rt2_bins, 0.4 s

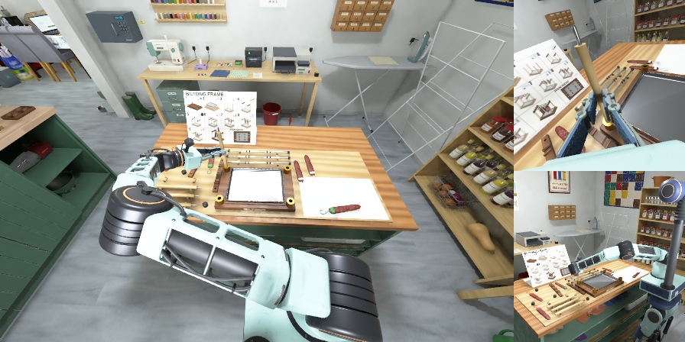R 565 322 178, 64 -66 -39, -71 -70 1, 14. Base. Camera -3 137 716, 65 2 -76, 3 -100 0

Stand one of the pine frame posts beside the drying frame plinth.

0 128 128 120 128 128 128 255 128 128 128
